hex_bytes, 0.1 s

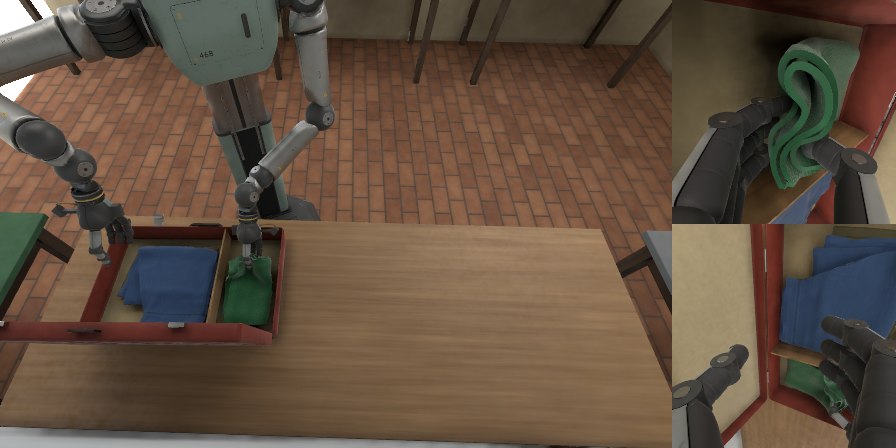R -566 780 391, -2 92 -40, -11 40 91, 66, tips 0 -43 145, 23 41 147, 0 41 147, -23 41 147. L -278 1039 471, -2 76 -65, -3 -65 -76, 7, tips 0 15 145, 23 -2 146, 0 -9 148, -23 -2 146. Base. Camera 1100, 1 86 51, 100 -1 0

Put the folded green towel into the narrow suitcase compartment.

8008008008008008007928008008008008008008008008008008008007FE7F67FD800800800FFF800800800800800800800800800800800800800800800
